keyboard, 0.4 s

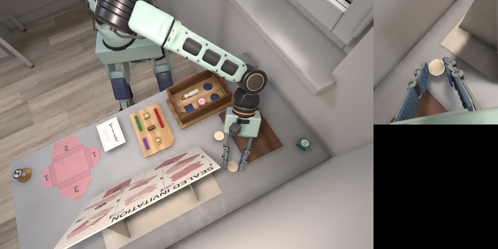R 89 677 144, -12 77 -63, -98 0 19, 36. Base. Camera 748, -9 92 39, 100 9 0

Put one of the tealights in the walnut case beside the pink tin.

> d4 r17 w64 k1 q16 x4
